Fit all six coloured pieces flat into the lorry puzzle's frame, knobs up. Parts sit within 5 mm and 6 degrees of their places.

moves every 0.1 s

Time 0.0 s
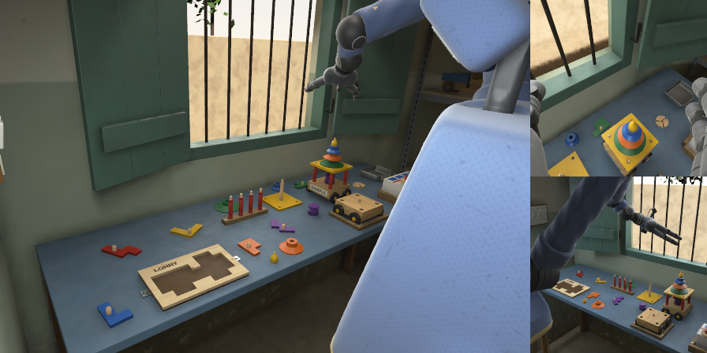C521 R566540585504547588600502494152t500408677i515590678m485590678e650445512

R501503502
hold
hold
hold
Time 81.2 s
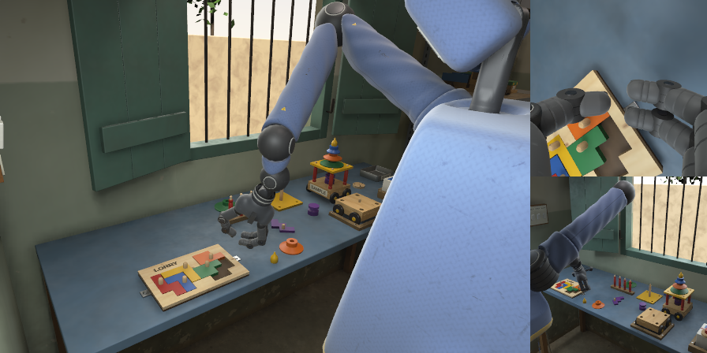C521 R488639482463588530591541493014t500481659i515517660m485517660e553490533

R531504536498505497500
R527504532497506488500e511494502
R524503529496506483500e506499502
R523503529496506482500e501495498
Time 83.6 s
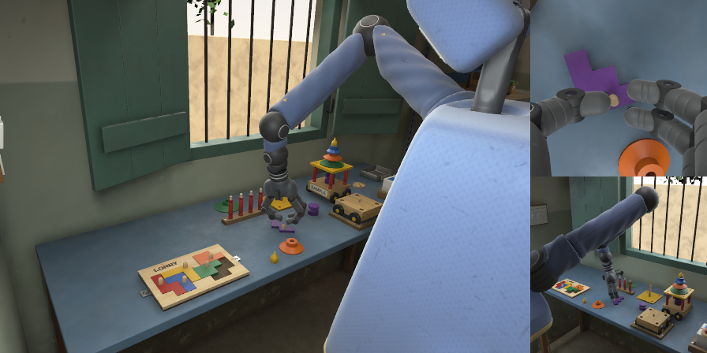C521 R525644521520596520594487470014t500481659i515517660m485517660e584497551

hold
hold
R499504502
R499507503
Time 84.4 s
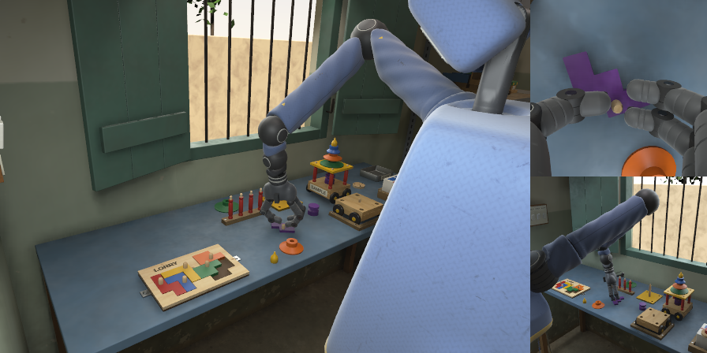C521 R525648522520596520594486470014t500481659i515517660m485517660e582499552

R500511501e491509502
R500507501e493506501
Re490498496
R500502501
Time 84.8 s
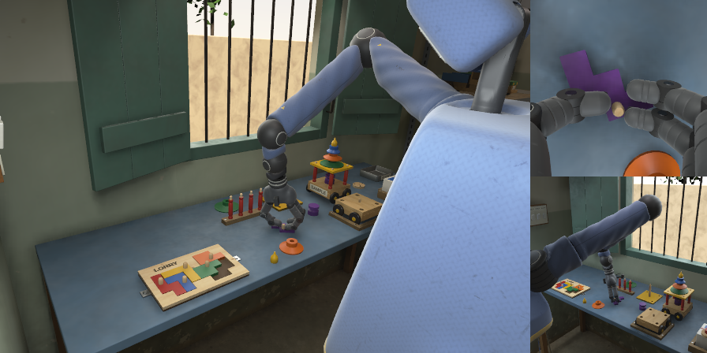C521 R525650522520596519594487470014t500481659i515517660m485517660e584506555

hold
Rt500505500i500496500m500496500
R499503501t500506500i500495500m500495500
Ri500495500m500495500
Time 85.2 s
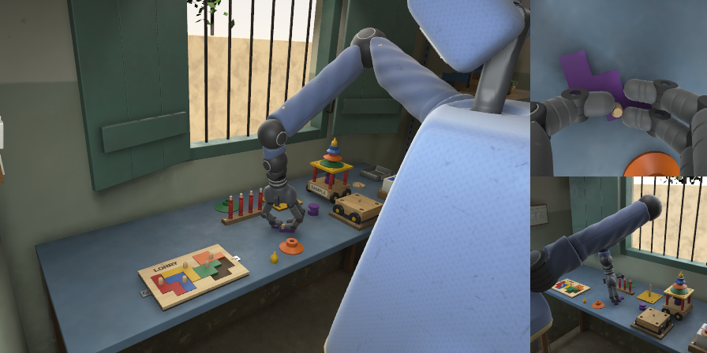C521 R525650522520596520594487470006t500485659i515513660m485514660e584506555

Rt500501500i500495500m500498500
Rt500498500i500495500m500500499
Rt500500499i500500499m500499499
Rt500502499i500500499m500497499
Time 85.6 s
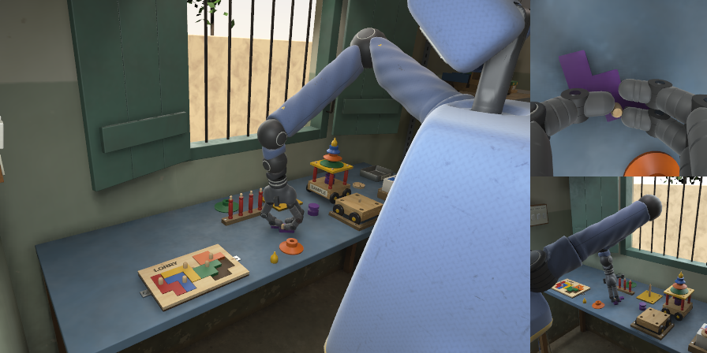C521 R525650522520596519594487470004t500485658i515510660m485514660e584506555

Rt500504498i500499498
Rm500497499
Rm500496499
Ri500499500
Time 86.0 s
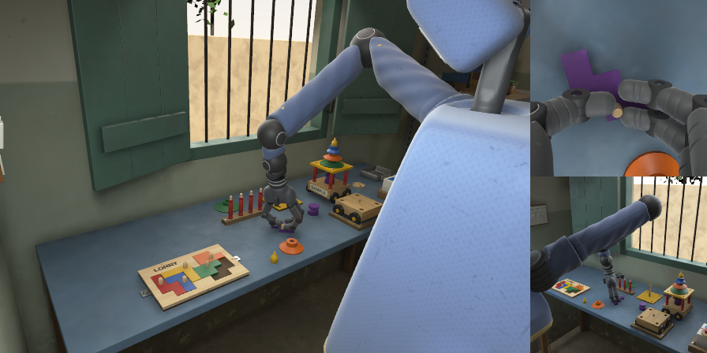C521 R525650522520596519594487470002t500486658i515509658m485513660e584506555

R500502501t500502499i500500501m500497499
Rt500501499i500501501m500498499
hold
hold
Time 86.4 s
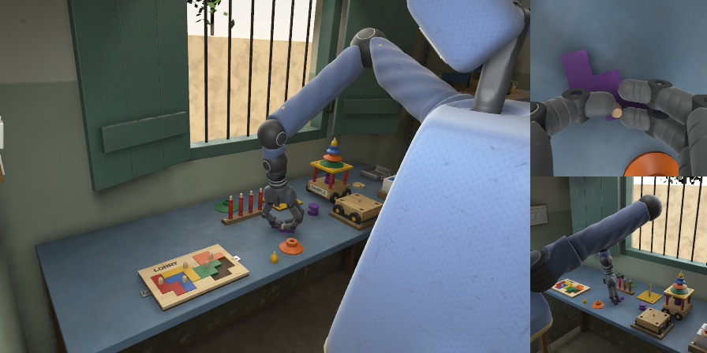C521 R525650522520596519594487470003t500485658i515509659m485513660e584506555

R499503502
R498503502
R498503502
hold
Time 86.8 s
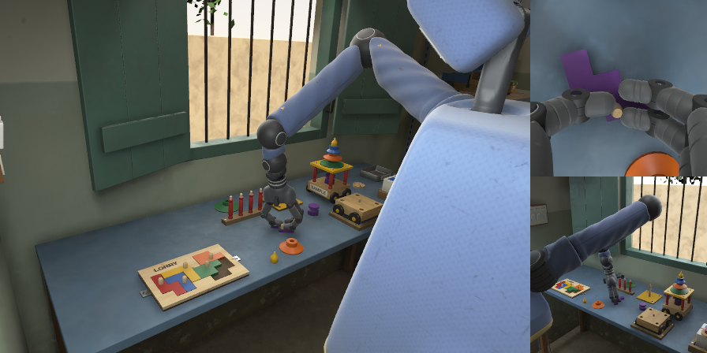C521 R525651523520596519594486470003t500486658i515509659m485513660e584506555

hold
R500498501t500502500
R499492500m500497499
R495484495500496500500t500503499i500499500
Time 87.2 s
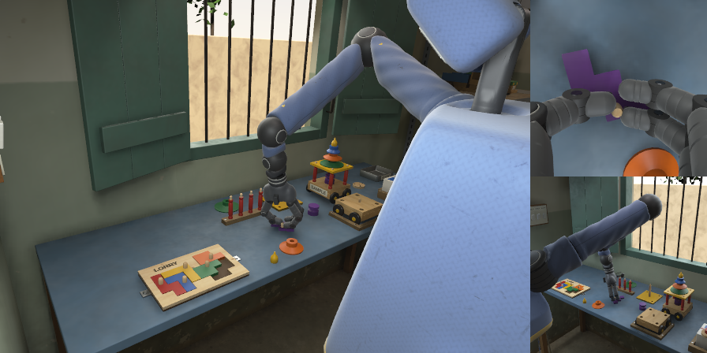C521 R524648522520596519595487470003t500486659i515509659m485513660e585505554

R490481490500492500500
R487485485500487500500
R486492483500483500500m500496499
R486497484500481500500e469480481
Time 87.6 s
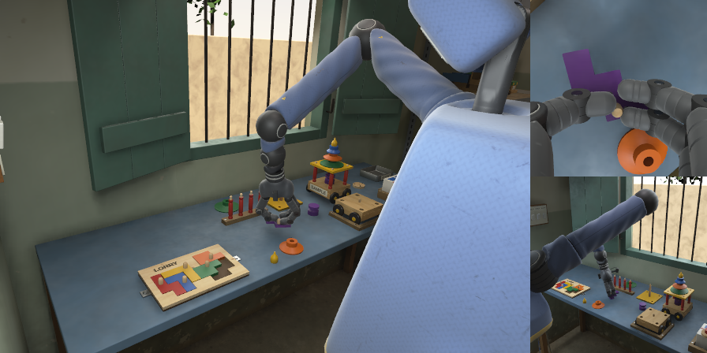C521 R519642515515596523599487490002t500486658i515508659m485513660e581500551

R487499486500480500500e470481481
R487499486499480500500t500503498i500499499e472483482
R488500485499481500500
R488501485499481500500t500504498m500496498
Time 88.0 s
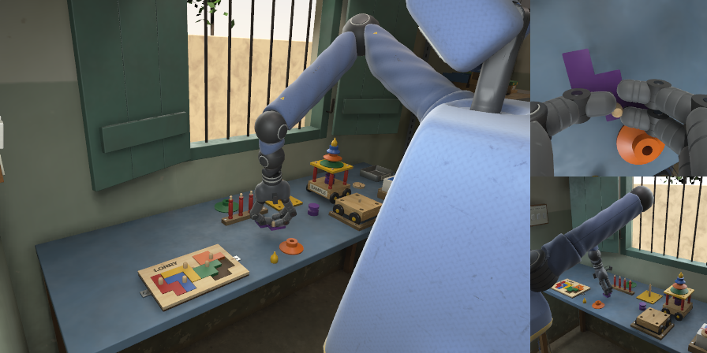C521 R514641509509596527597486518002t500486658i515508658m485513660e575496548

R488501486500480500500
R488501486500480501500
R488501486500481501500
R488502485499481500500e472487481
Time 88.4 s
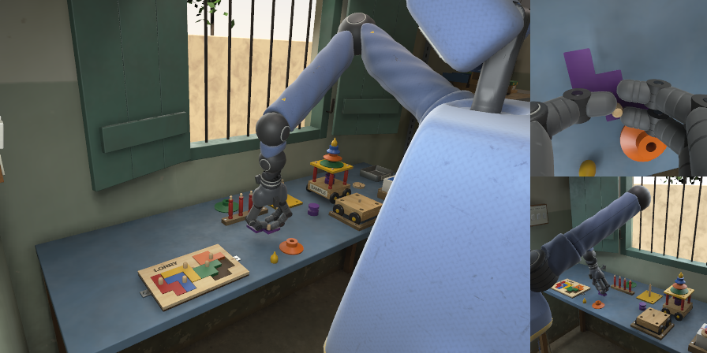C521 R509641502500596528588486545001t500486659i515508658m485513660e571496546

R487502485499480500500e471487480
R487502486500480500500
R487503486500481501500
R488503486499481501500
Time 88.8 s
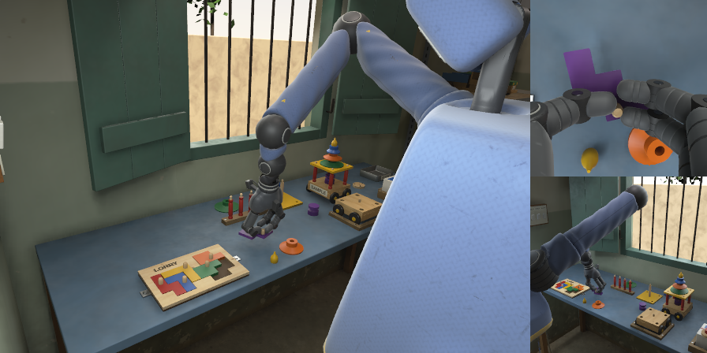C521 R504641495493596527572486568001t500486659i515508658m485513660e567495544

R488502486499480500500
R488502486499480500500
R487503485500481500500e472488481
R487503486500481501500
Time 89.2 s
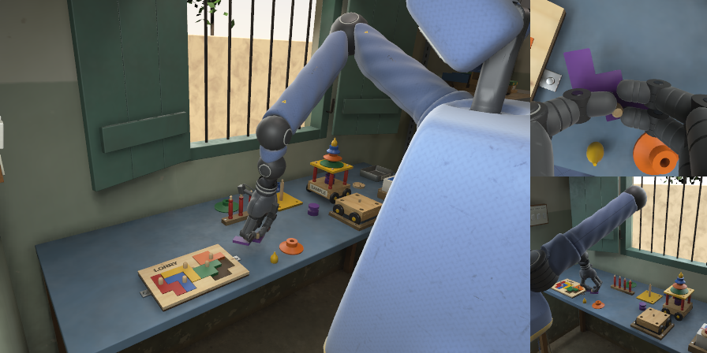C521 R499642488486596524550486586001t500486659i515508658m485513660e565496543

R487503485500480501500
R487503486499480500500
R488503486499480500500
R488502486499481500500
